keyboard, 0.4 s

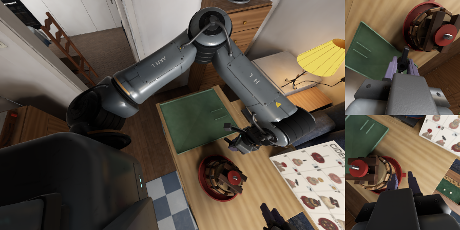R 384 577 -139, 26 79 56, 90 0 -43, 30. L 286 542 111, 1 100 1, -63 1 -77, 29. Base. Camera 824, 0 90 44, 100 0 0

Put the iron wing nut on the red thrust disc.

L> a4 r16 s95 q6 x29
